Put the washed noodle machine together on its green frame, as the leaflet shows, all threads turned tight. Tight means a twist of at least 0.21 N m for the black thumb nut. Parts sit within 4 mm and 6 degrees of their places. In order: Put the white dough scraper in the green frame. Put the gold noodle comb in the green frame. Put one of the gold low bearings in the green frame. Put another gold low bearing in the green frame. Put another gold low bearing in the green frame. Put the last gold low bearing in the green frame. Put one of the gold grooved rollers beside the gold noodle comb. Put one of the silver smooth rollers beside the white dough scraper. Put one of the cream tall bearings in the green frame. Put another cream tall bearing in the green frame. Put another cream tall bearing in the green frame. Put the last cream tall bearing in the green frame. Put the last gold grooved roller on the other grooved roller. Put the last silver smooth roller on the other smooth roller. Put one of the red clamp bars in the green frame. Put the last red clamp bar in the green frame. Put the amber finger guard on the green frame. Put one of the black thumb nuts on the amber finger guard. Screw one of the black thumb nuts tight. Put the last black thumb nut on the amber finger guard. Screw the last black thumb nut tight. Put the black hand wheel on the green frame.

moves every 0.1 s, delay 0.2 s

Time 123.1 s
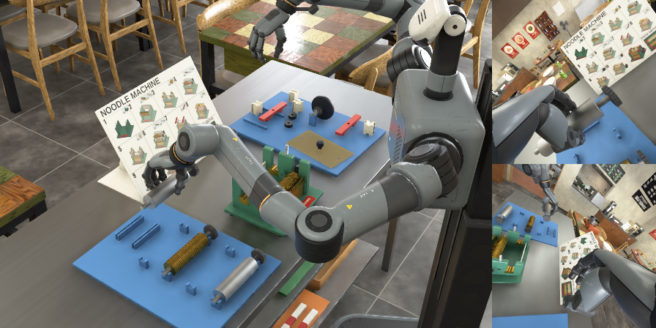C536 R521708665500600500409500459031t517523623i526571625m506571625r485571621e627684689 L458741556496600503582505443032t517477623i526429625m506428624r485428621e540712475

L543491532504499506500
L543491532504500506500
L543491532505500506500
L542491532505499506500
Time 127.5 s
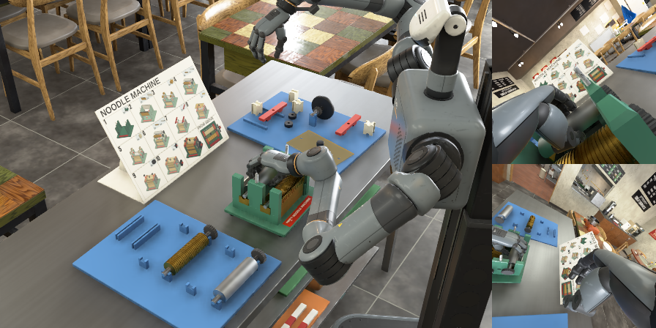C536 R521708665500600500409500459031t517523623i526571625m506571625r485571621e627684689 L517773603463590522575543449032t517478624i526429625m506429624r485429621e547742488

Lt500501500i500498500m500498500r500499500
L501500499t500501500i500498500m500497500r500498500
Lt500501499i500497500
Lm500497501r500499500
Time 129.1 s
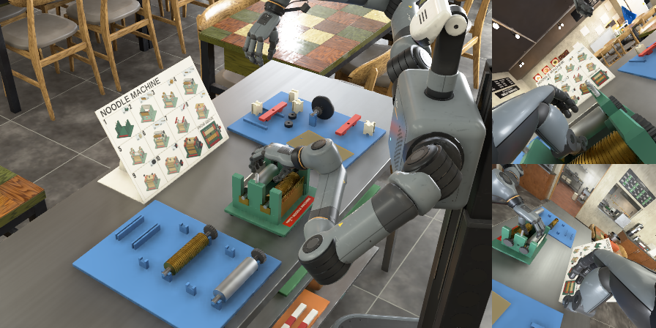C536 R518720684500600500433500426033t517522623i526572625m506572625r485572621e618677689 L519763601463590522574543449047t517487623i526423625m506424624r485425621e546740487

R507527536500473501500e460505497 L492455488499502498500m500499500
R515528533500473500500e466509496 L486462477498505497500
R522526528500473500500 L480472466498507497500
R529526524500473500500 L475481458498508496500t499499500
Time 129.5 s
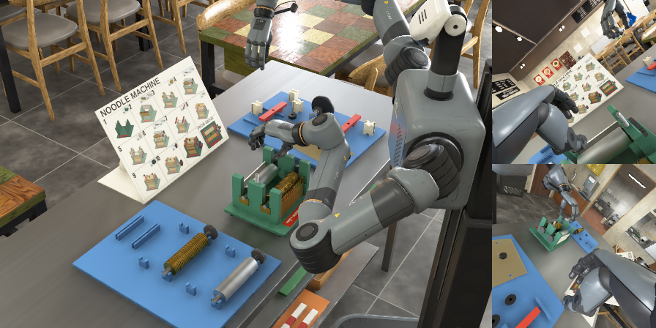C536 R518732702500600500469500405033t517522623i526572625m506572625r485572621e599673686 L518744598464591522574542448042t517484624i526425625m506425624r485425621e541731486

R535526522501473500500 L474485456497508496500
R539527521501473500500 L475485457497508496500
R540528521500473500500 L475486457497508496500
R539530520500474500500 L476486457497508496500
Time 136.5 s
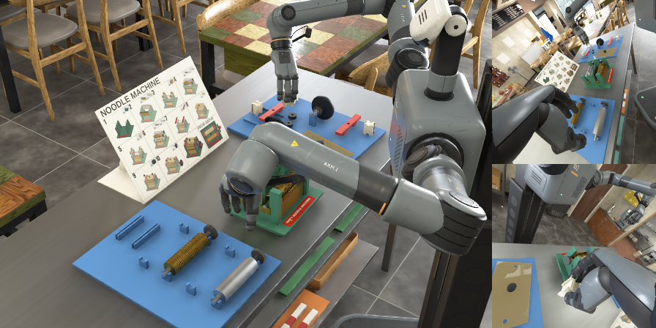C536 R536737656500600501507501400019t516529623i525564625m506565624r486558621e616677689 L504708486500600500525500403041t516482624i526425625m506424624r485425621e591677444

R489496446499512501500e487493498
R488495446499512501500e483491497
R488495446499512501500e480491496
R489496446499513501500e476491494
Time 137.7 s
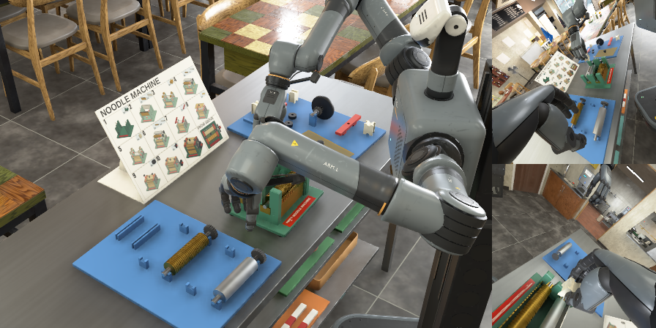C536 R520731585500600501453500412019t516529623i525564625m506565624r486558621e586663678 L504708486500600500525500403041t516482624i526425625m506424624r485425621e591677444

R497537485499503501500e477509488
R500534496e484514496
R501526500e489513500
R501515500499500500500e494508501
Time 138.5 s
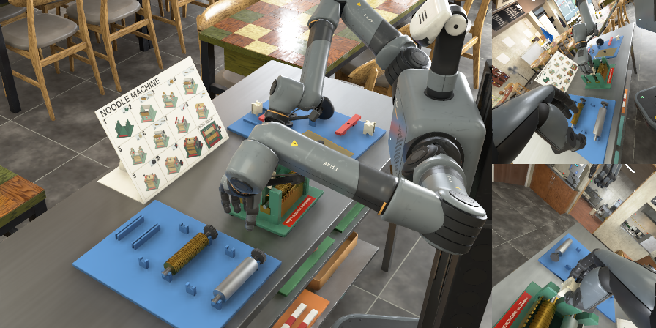C536 R518749574499600500446499416019t517530623i525564625m506565625r486558621e569665668 L504708486500600500525500403041t516482624i526425625m506424624r485425621e591677444

hold
hold
R499500500
hold
R500500501
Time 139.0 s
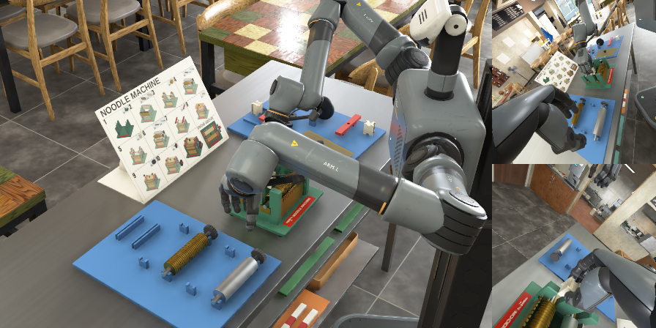C536 R518749574499600500446499416019t517530623i525564625m506565625r486558621e569665668 L504708486500600500525500403041t516482624i526425625m506424624r485425621e591677444

hold
hold
R501500500498502500500
R501502501496503500500
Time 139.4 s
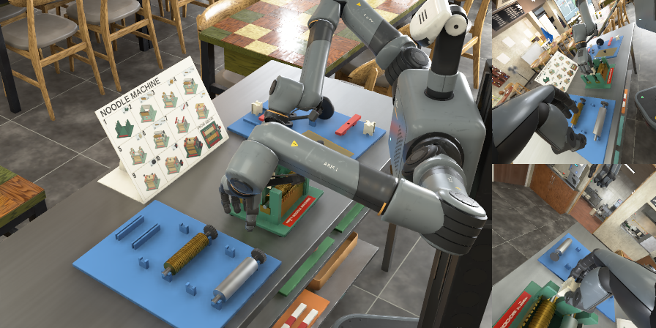C536 R518749574499600500446499416019t517530623i525564625m506565625r486558621e569665668 L504708486500600500525500403041t516482624i526425625m506424624r485425621e591677444

R500506501497502500500
R500509500
R500510500499500500500
R499511499498500501500
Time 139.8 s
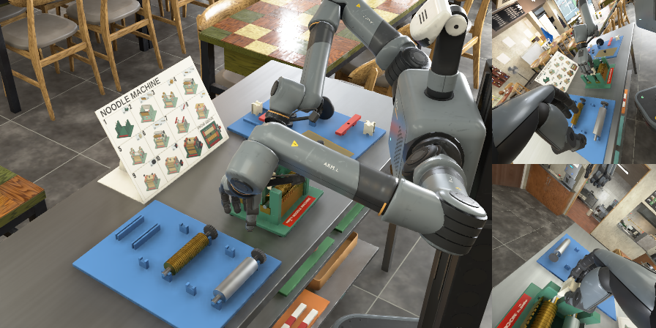C536 R518750575499600496443496418019t517530624i525564625m506565625r486558621e569668670 L504708486500600500525500403041t516482624i526425625m506424624r485425621e591677444

R499514499496500502500
R500516499495500503500
R500515499496500502500
R499512499498500501500
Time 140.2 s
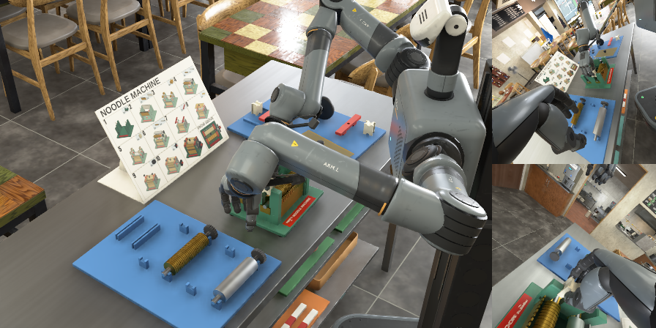C536 R518756574498600493443493418019t517529624i525564625m506565625r486558621e568673672 L504708486500600500525500403041t516482624i526425625m506424624r485425621e591677444

R499511499t501513496m500497499r500498499
R499512499
R499510499501500499500
R499509500503500498500
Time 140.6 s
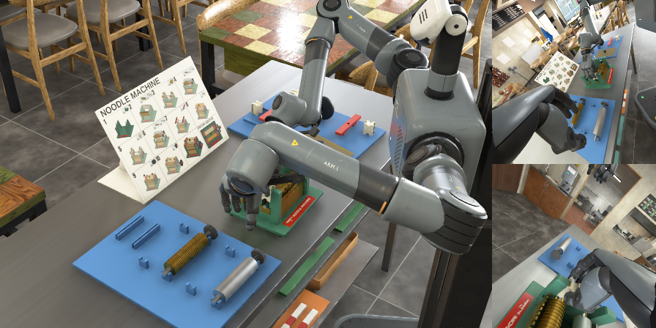C536 R518761574496599491443490418019t517529624i525563625m506564625r486560622e567681674 L504708486500600500525500403041t516482624i526425625m506424624r485425621e591677444

R500509500504500498500
R500508500503501498500e494495492
R500504500502501498500e496495495
R500501501e499499499
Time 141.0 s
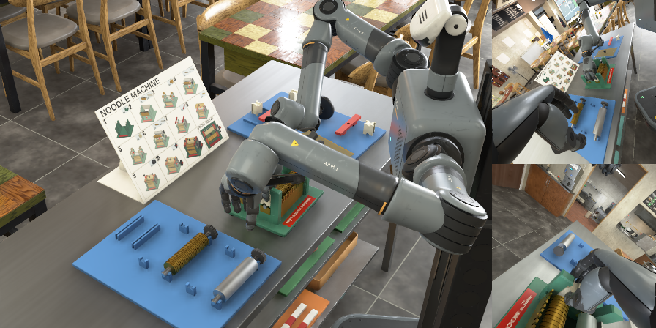C536 R518765574498600494444494418019t517528623i525563625m506564625r486560621e565681672 L504708486500600500525500403041t516482624i526425625m506424624r485425621e591677444

R500501501500500500500
hold
Rt501511497i500495498m500499499r500498499
Rt500504500i500498500m500499500r500499500
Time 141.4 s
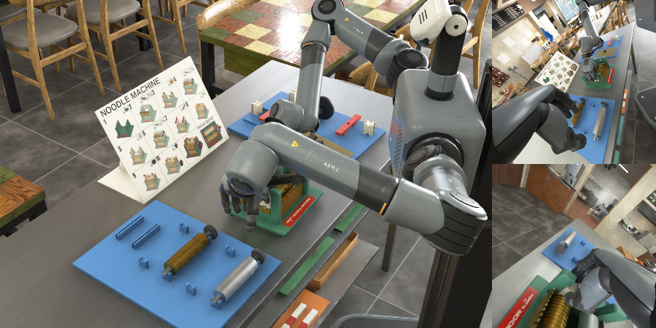C536 R518766574499600496443496418019t517529623i525563625m506564625r486560621e564680671 L504708485500600500525500403041t516482624i526425625m506424624r485425621e591677444

R500500501t500499500i500501500m500501500r500501500
Rt500498500i500501500m500501500r500501500
Rt500498500i500502500m500502500r500502500
R500500500t500497500i500502500m500502500r500502500
Rt500495500i501506500m500505500r499506500
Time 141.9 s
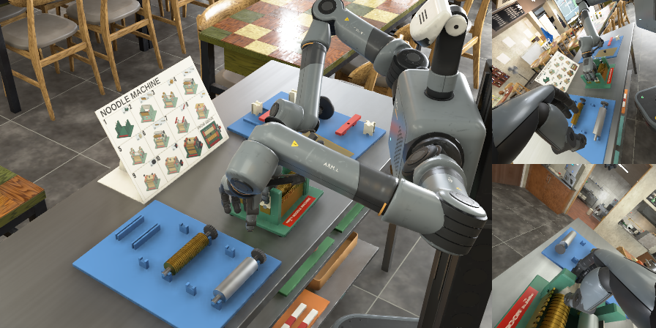C536 R518766574499600496443496418022t516527624i525565625m506566625r486562621e564680671 L504708486500600500525500403041t516482624i526425625m506424624r485425621e591677444

Rt500494500m500504500r499509500
Rt500495500i500503500r499507500
hold
R500498500
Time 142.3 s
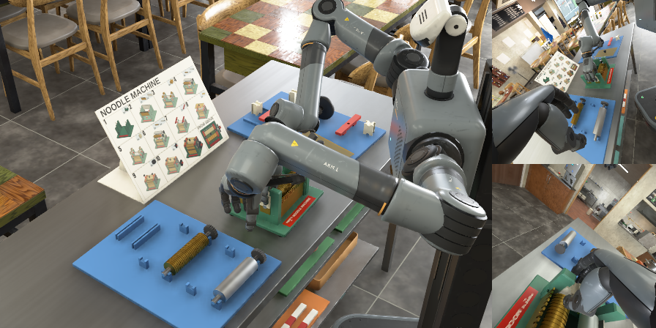C536 R518766575499600496443496418032t516522623i526571625m506570625r485569621e564680671 L504708486500600500525500403041t516482624i526425625m506424624r485425621e591677444

R500490500
R500480500t500501500
R500475500t500502500
R501472500
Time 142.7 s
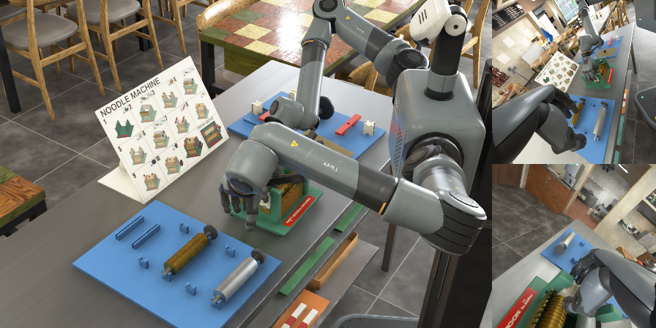C536 R518763574500600496443496418034t516520623i526570625m506571625r485571621e564679671 L504708486500600500525500403041t516482624i526425625m506424624r485425621e591677444

R500465501501500500500t500502500e513468494
R499457502
R496454505501502500500
R491457512501504500500
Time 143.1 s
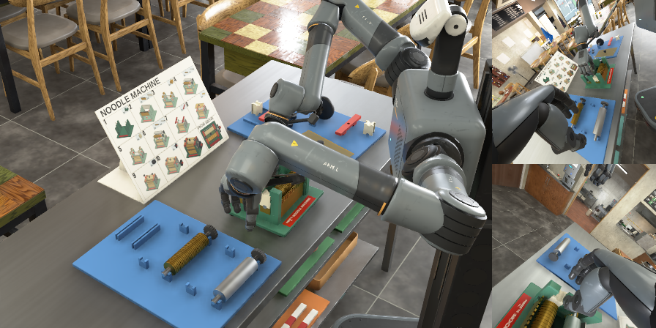C536 R517749575499600496443496418031t517523623i526570625m506571625r485571621e569668670 L504708486500600500525500403041t516482624i526425625m506424624r485425621e591677444

R482474525500508500500
R474494537500512499500t500499500i500501500m500501500r500501500
R469506543500515499500e509505509
R468509543501515500500
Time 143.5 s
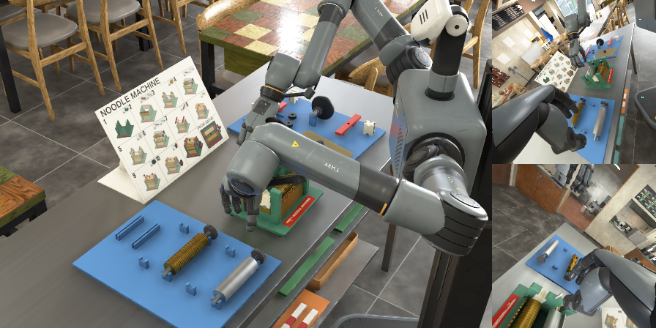C536 R512734583498600496436496424031t517523623i526570625m506571625r485571621e578660671 L504708485500600500525500403041t516482624i526425625m506424624r485425621e591677444

R469509541501515500500
R469509541501515500500
R469509542501514500500
R470509543501514500500
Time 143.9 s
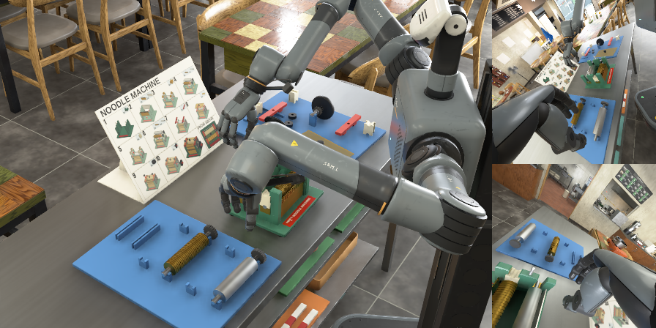C536 R498738602499600497420497440033t516522623i526571625m506572625r485572621e581663675 L504708486500600500525500403041t516482624i526425625m506424624r485425621e591677444

R472509544501515501500e500504502
R475509545501516501500e500504502
R478509546500516500500e500506503
R483510549500517500500e503507505
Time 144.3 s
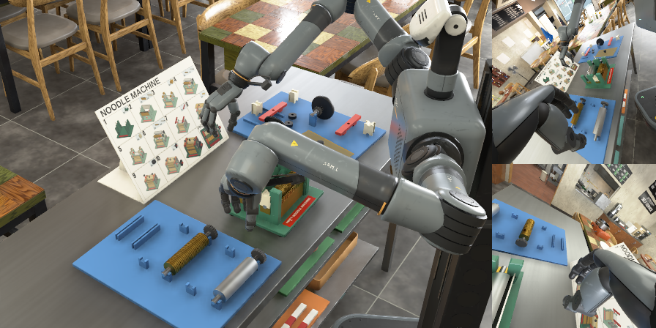C536 R485742621498600498408498460033t516522623i526571625m506572625r485572621e581666677 L504708486500600500525500403041t516482624i526425625m506424624r485425621e591677444

R488510551501517500500e505507506
R493510552501517500500e507507507
R499511551500518500500
R504511551500518500500e515512512
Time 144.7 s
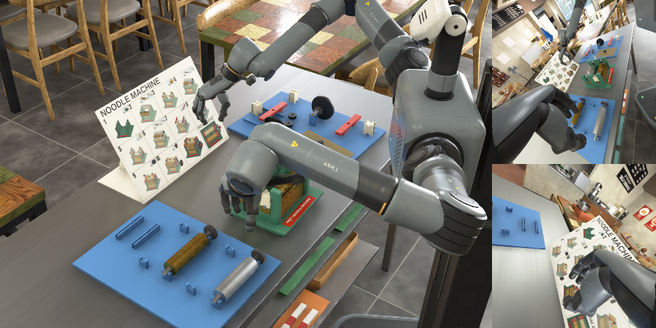C536 R479747643499600499401499484033t516522623i526571625m506572625r485572621e582668679 L504708486500600500525500403041t516482624i526425625m506424624r485425621e591677444

R510510550501517500500e518513513
R515510549501516500500e521510512
R519509548501516500500e523507510
R522509546500516500500e524506509
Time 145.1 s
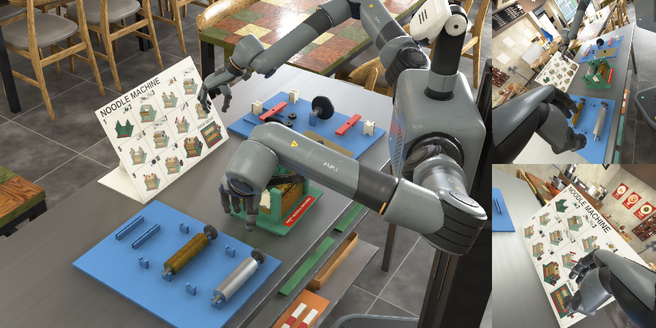C536 R482752666499600499401499511033t516522623i526571625m506572625r485572621e588673684 L504708486500600500525500403041t516482624i526425625m506424624r485425621e591677444

R526509544500515500500e526509509
R527509544500514500500e527510508
R528509545500514499500
R528509544501515499500
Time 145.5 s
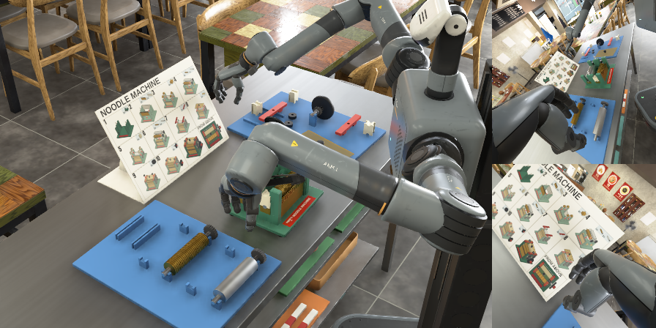C536 R492756686499600500406499534033t516522623i526571625m506572625r485572621e599677688 L504708486501600500525500403041t516482624i526425625m506424624r485425621e591677444

R528509543501515500500
R528510543500514500500
R527512542500514499500
R524516538500513499500
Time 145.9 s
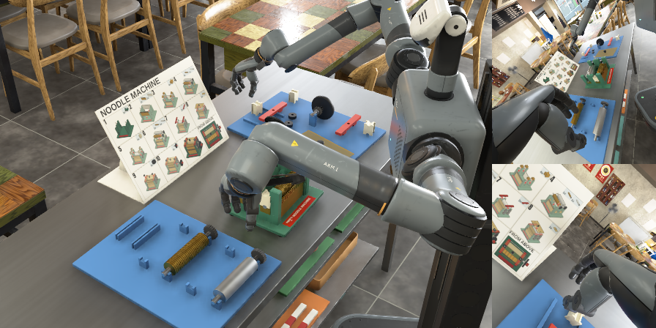C536 R505760706499600500416499554033t516522623i526571625m506572625r485572621e610680690 L504708486500600500525500403041t516482624i526425625m506424624r485425621e591677444

R516519526500508500500
R508519513500504500500
R503512504
hold
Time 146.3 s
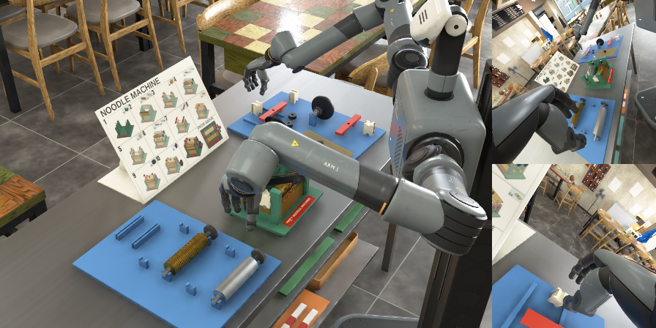C536 R514767720500600500426500567033t516522623i526571625m506572625r485572621e614681690 L504708486500600500525500403041t516482624i526425625m506424624r485425621e591677444

R500500499
hold
hold
hold
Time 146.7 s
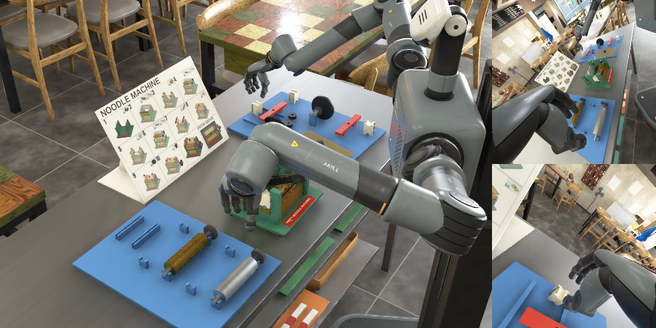C536 R514769720500600500426500567033t516522623i526571625m506572625r485572621e613681690 L504708486500600500525500403041t516482624i526425625m506424624r485425621e591677444

R500509499
R501518499
R501522499
R500521500
R500518500
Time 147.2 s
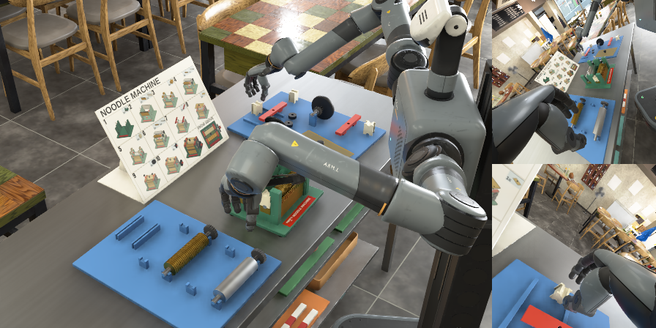C536 R515773720500600500426500567033t516522623i526571625m506572625r485572621e611682691 L504708486500600500525500403041t516482624i526425625m506424624r485425621e591677444

R500514499
R501507500
hold
hold
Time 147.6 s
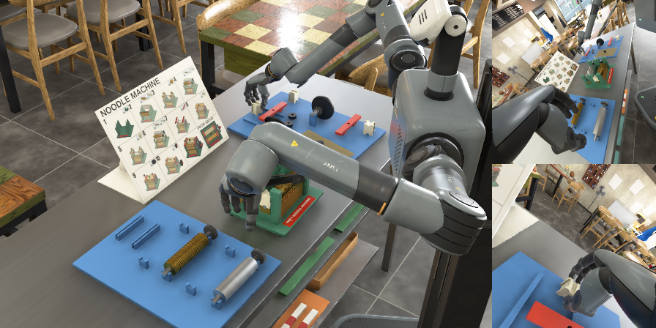C536 R514781720500600500426500567033t516522623i526571625m506572625r485572621e607684691 L504708486500600500525500403041t516482624i526425625m506424624r485425621e591677444

Rt500503500i500495500m500497500r500496500
Rt500508500i499493500m500491500r501494500
Rt500510500i499493500m500495500r501494500
Rt500504500i499494499m500494499r501494499
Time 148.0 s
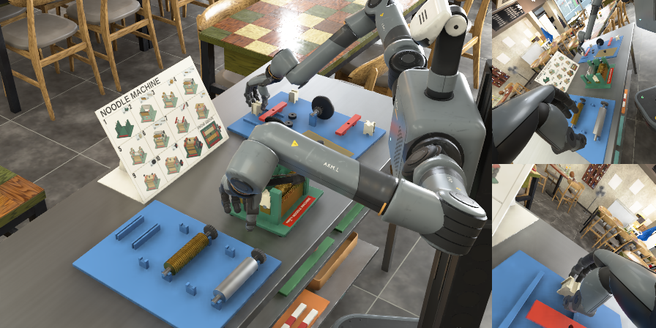C536 R515782720500600500426500567032t517523623i526570625m506571625r485571621e607684691 L504708486500600500525500403041t516482624i526425625m506424624r485425621e591677444

Rt500499499i500497499m500499499r501493499
Rt501504498i500495498m500497499r501493500
Rt502511497i500494498m500497499
Rt502514497i499493498m500497499r500498500
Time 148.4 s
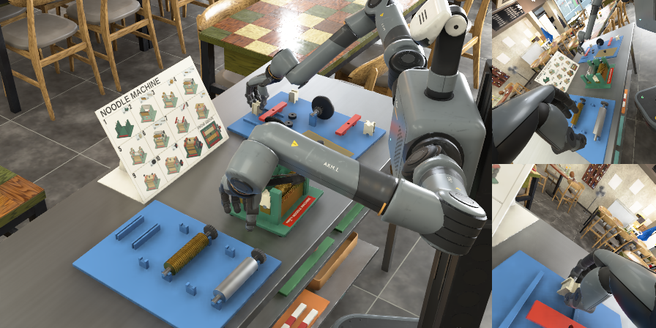C536 R515782720500600500426500567021t516527624i525564625m506565625r486563621e607684691 L504708486500600500525500403041t516482624i526425625m506424624r485425621e591677444

R500498500
R499488500m500496499
R499476500501500500500
R500463500t501511497
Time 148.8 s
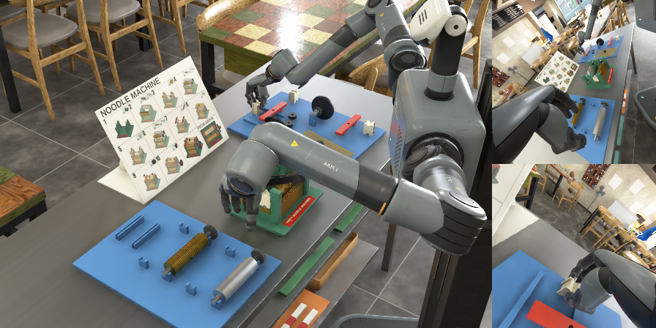C536 R515781720500600500426500567019t517529623i525564625m506565624r486558621e608684691 L504708486500600500525500403041t516482624i526425625m506424624r485425621e591677444

R501453499
R500449494500498500500
R499451487500495500500
R498463472500490500500
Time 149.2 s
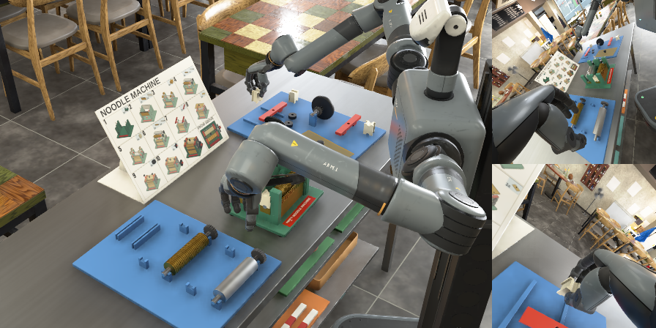C536 R514766720500600501426499568019t516529623i525564625m506565625r486558621e615681690 L504708486501600500525500403041t516482624i526425625m506424624r485425621e591677444

R497476458500485499500
R496484451500482499500
R496487450500481500500
R496489450499481500500
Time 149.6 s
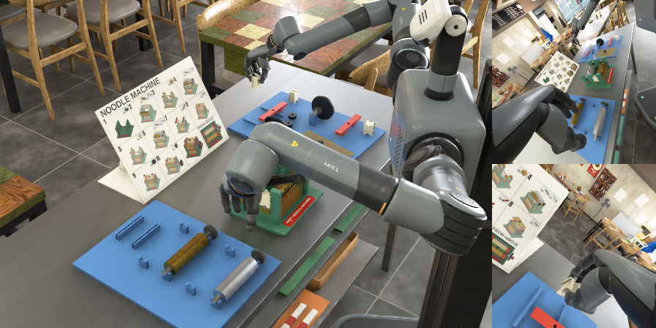C536 R514750708500600501417499556019t516529623i525564625m506565625r486558621e623680689 L504708486500600500525500403041t516482624i526425625m506424624r485425621e591677444

R496489449499482500500
R496489449499482500500
R496489450500482500500
R496488450500481500500
